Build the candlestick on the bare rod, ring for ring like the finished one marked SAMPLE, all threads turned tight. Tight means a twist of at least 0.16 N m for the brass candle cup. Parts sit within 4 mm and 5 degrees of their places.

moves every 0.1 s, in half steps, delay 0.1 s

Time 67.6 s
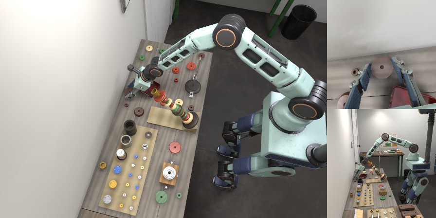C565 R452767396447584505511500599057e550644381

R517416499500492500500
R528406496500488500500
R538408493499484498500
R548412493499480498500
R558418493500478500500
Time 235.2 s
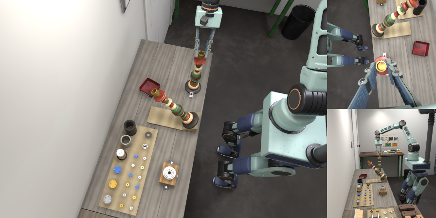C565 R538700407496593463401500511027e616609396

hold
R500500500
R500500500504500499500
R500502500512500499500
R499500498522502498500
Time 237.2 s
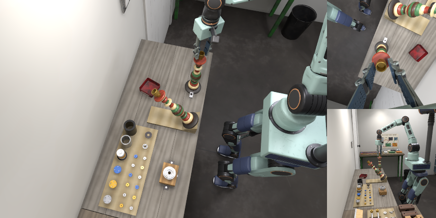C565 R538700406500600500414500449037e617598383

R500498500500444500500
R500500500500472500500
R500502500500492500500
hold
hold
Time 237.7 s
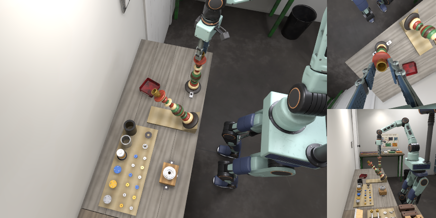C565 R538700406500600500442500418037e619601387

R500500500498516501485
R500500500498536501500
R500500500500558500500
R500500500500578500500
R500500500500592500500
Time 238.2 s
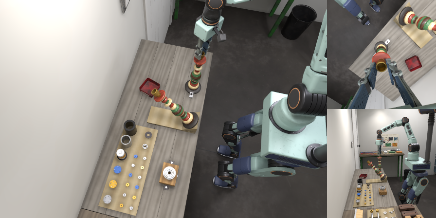C565 R538700406499600500423499436027e618599384

R500500500502600499500
R500500500500606497500
R500500500499606498500e482488474
R500500500500606500500
R500500500500600500500
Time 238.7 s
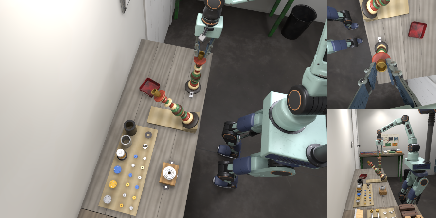C565 R538700406499600500403499525027e613594375

R500500500500576500500
R500500500500550500500
R500500500500538500500
R500500500500536500500
R500500500500534500500
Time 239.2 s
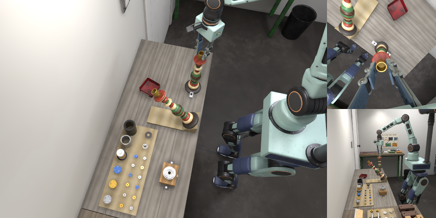C565 R538700406499600500436499577027e610592370

R498500501500540500500
R498500501499566498500
R498500501499590498500e491498492
R500500500500602500500
R500500500500606500500
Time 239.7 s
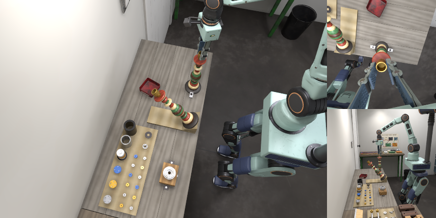C565 R538700405499600500489500599027e607592368

R498500501500608500500
R498500501500606500500
R498500501500606500500
R498500501500602500500e495498494
R500500503500576500500
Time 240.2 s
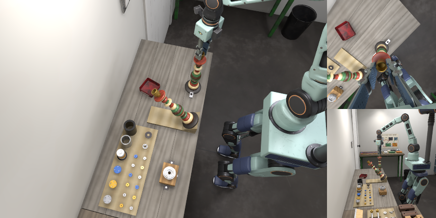C565 R538700405499600500571501570027e604591363

R500500503500550500500
R500500503500538500500
R500500503500536500500
R500500503502534499500
R500500503502538499500
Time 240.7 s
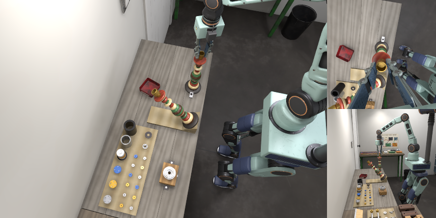C565 R538700405499600500598501518027e604591362

R500500503500564500500
R501500502500592500500
R501498502500604500500
R501498502500604500500
R501498502500606500500
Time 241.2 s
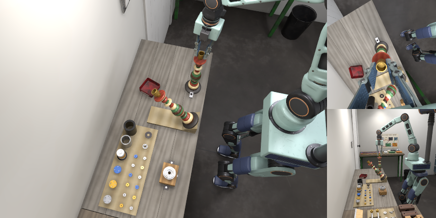C565 R538700405499600500591501458027e602590360

R501498502499600498500
R501498502499572498500e498500501
R501498502502538499500
R501498502502522499500
R501498502500518500500
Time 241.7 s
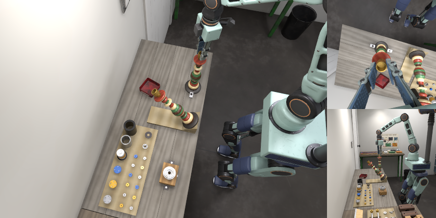C565 R538700405499600500531500405027e601590359

R501498502500518500500
R501498502500514500511
R501498502500488500500
R500500500500454500500
R500502497500422500500
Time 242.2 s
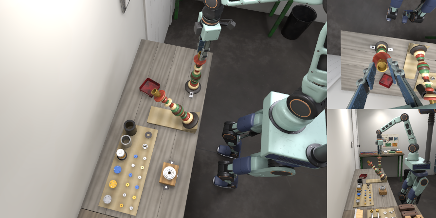C565 R538700406499600500521500402039e601590358

R502502499500402500500
R500500500500396500500
R500500500500394500500
R500500500500394500500e511502514
R500500500500394500500
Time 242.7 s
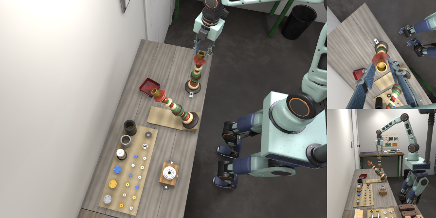C565 R538700406499600500589501454038e602590360

R500500500500394500500
R499500498500394500500
R500500500500394500500
R500500500500394500500
R500500500500392500500e512504516
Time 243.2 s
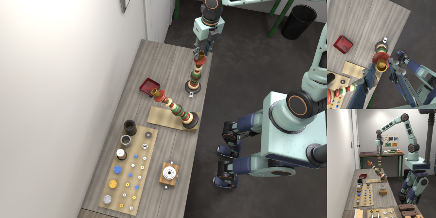C565 R538700406499600500587500550038e604591363

R500500500500394500500
R501500502500394500500
R500500500500394500500
R500500500500394500500
R500500500500394500500e515506522
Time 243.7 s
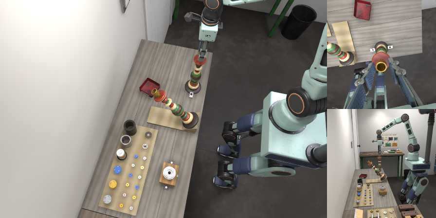C565 R538700406499600500503500600038e607592367

R500500500500392500500
R500500500500394500500
R499500498500394500500
R500500500500396500500
R500500500500394500500e519512531
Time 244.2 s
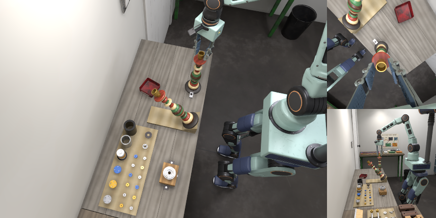C565 R538700406499600500417499556038e611593372

R500500500500394500500
R500500500500394500500
R500500500500394500500
R500502500500394500500
R500502500500396500500e523528545
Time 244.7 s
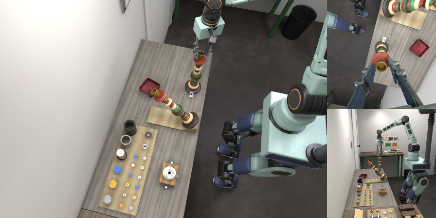C565 R538700406499600500405500469038e616597381

R500500500500412500500
R500500500500436500500
R499500498500466500500
R500500500500490500500
hold
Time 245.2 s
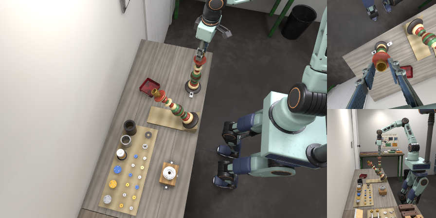C565 R538700406499600501456500410038e620602389

hold
R500500500500518500484
R500502500500536500500
R500502500500558500500
R500500500500580500500
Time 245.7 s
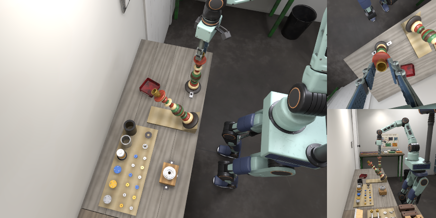C565 R538700406499600501449500414037e619601387

R500500500500596500500
R500500500500604500500
R500500500500608500500
R500500500500608500500
R500500500500608500500
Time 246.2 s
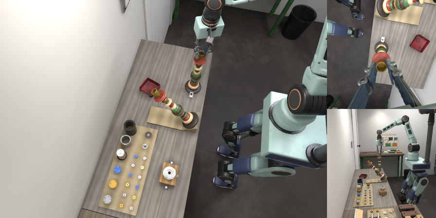C565 R538700406499600500402499481027e614595377

R500498500500608500500e484492477
R500498500500608500500
R500498500500604500500
R500498500500580500500
R500498500500550500500
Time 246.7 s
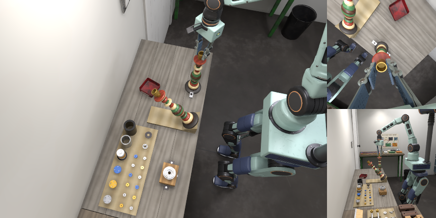C565 R538700405499600500440499580027e609592370

R500498500500538500500
R500498500500536500500
R500498500500536500500
R500498500500540500500
R500498500499566498500
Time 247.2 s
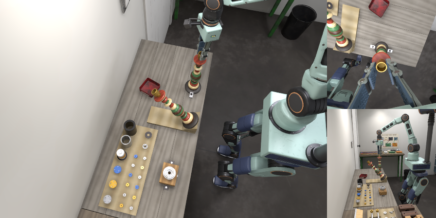C565 R538700405499600500477499597027e608592367

R500498500499594498500
R500498500500606500500
R500498500500608500500e494496489
R500498500500610500500
R501498502500608500500
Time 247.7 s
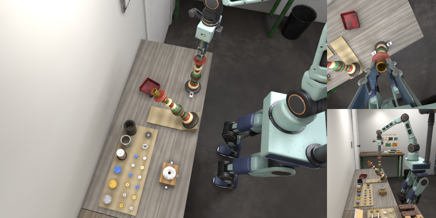C565 R538701405499600500558500582027e605591364

R501498502500608500500
R501498502500610500500
R501498502500608500500
R501498502500610500500
R501498502502610499500e496500495
